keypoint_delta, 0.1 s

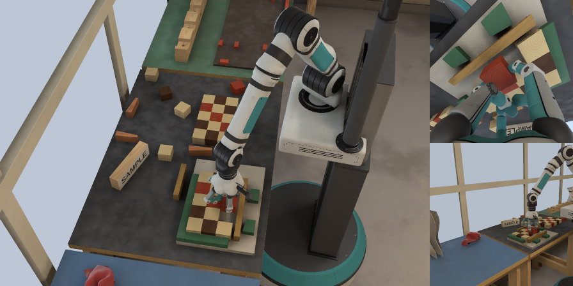R 31 1367 931, -1 100 0, -99 -1 17, 39, tips 0 28 100, 32 -10 151, 16 22 109, -16 22 109, -30 -8 150. Base. Camera 1467, -1 76 66, 100 1 0

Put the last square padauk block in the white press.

R499501499497500501506501500t500500500i492501498m500500500r500500500l508501498 B500500500
